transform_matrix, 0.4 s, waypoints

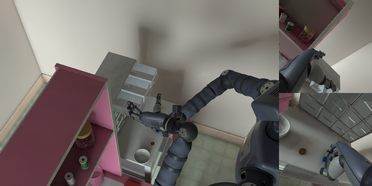R 541 -174 4, 0 0 -100, 99 -16 0, 8, tips 18 30 107, 18 62 108, 6 44 69, -10 40 61, -21 39 55. L 537 20 558, 57 -80 -21, -79 -60 11, 96, tips 15 12 123, 21 -106 124, 4 -106 125, -13 -107 122, -28 -104 102. Camera 251 729 1663, 23 -54 -81, -93 -37 -2
right matrix: 0.158 0.987 0.004 0.541 0.987 -0.158 0.002 -0.174 0.003 0.004 -1.000 0.004; gripper: 0.008; thumb: 0.018 0.030 0.107; index: 0.018 0.062 0.108; middle: 0.006 0.044 0.069; ring: -0.010 0.040 0.061; little: -0.021 0.039 0.055
left matrix: 0.211 -0.795 0.569 0.537 -0.102 -0.597 -0.796 0.020 0.972 0.110 -0.207 0.558; gripper: 0.096; thumb: 0.015 0.012 0.123; index: 0.021 -0.106 0.124; middle: 0.004 -0.106 0.125; ring: -0.013 -0.107 0.122; little: -0.028 -0.104 0.102

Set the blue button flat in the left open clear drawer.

right matrix: 0.150 0.989 -0.001 0.541 0.989 -0.150 -0.003 -0.174 -0.003 -0.001 -1.000 0.019; gripper: 0.000; thumb: 0.018 0.034 0.105; index: 0.019 0.058 0.106; middle: 0.006 0.044 0.065; ring: -0.010 0.040 0.058; little: -0.021 0.040 0.052
left matrix: 0.211 -0.795 0.569 0.537 -0.102 -0.597 -0.796 0.020 0.972 0.109 -0.207 0.558
